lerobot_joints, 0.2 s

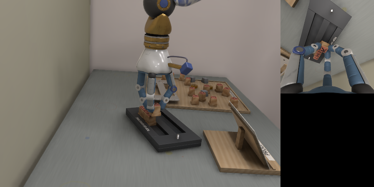R joints -6 52 6 63 -5 66 -8, 647 96 77, -1 0 -100, 94 34 -1, 15, tips 0 -27 147, 9 5 147, -7 5 147. Torso joints 542. Base. Camera 694 803 347, -2 -95 -32, -100 0 6
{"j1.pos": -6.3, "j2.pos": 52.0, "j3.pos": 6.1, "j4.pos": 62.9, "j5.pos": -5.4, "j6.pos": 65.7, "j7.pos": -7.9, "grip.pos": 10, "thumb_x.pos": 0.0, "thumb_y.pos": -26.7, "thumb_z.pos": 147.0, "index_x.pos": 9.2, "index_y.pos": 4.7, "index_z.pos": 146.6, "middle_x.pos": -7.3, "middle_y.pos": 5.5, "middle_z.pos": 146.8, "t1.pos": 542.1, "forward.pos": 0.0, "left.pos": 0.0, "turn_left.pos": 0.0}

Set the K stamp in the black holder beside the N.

{"j1.pos": -6.7, "j2.pos": 52.4, "j3.pos": 5.5, "j4.pos": 63.4, "j5.pos": -5.5, "j6.pos": 64.6, "j7.pos": -6.2, "grip.pos": 0, "thumb_x.pos": 0.0, "thumb_y.pos": -19.3, "thumb_z.pos": 144.3, "index_x.pos": 6.7, "index_y.pos": 0.4, "index_z.pos": 144.7, "middle_x.pos": -4.5, "middle_y.pos": 0.6, "middle_z.pos": 144.8, "t1.pos": 542.1, "forward.pos": -0.2, "left.pos": 0.0, "turn_left.pos": 0.0}
